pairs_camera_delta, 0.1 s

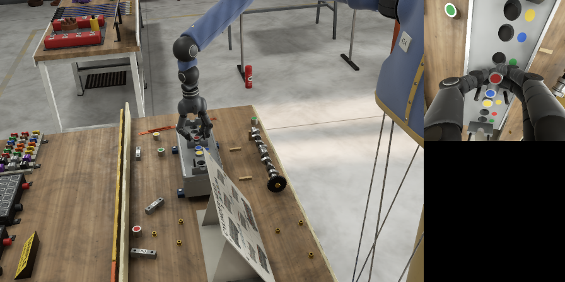R -64 -16 1834, 8 86 51, 95 -22 23, 17, tips 0 -22 177, 15 12 178, -15 24 178. Base. Camera 1081, -5 -85 -52

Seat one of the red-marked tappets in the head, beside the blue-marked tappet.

position x=-1 y=-2 z=-1 grip=+4 thumb thumb_x=+0 thumb_y=-3 thumb_z=+0 index index_x=+0 index_y=+3 index_z=+0 middle middle_x=+0 middle_y=+3 middle_z=+0 | base forward=+0 left=+0 turn_left=+0.0
